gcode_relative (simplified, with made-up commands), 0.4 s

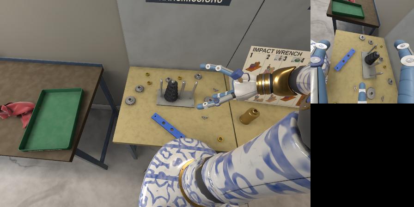R 339 14 1019, 21 78 -59, 93 -34 -11, 142, tips 0 -82 147, 71 41 147, -71 41 147. Base. Camera 7 159 1453, 50 6 -86, 12 -99 0

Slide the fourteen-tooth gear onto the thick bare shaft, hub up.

M100 (base) 21.7 16.9 -0.1
